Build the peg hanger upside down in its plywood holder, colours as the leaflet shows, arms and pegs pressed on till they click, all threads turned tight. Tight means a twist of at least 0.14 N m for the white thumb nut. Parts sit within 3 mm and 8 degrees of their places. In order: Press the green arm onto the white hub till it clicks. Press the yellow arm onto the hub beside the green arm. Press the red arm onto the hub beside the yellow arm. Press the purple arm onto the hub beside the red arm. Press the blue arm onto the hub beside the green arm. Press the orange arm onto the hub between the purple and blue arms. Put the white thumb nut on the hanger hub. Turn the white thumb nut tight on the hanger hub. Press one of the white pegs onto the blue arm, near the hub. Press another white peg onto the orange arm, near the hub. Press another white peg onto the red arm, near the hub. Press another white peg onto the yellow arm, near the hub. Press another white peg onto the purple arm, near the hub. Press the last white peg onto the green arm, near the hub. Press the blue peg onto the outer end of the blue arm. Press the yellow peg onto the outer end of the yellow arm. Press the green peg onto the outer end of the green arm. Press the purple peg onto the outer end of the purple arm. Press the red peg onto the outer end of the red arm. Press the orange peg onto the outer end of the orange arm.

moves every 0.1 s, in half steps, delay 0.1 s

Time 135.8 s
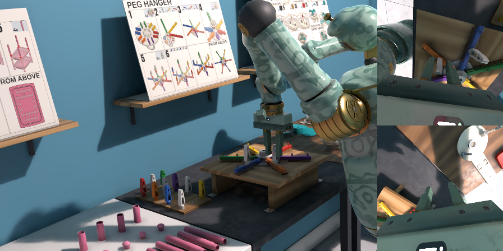C514 R607611689500600500597501524040e679549698 L552619598498600498430500571028e537517543

R508498508 L417476446493502503500e441552401
L414486465493502505500e444558428
L419500493e452558473
L424518532496500506500e452556520
L425530559494498507500e453554552
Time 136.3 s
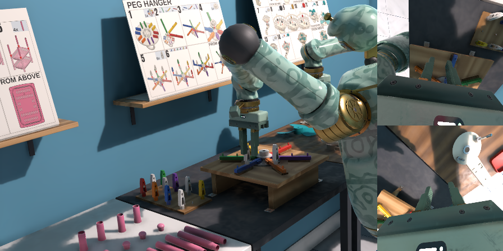C514 R609611691500600500597500524040e680549698 L531616590496600494431501572028e523532530

R500500500 L417534561494498507500e463548561
L409532553496500506500
L409534551499500507500
L412538554499500507500
L414540558499500507500
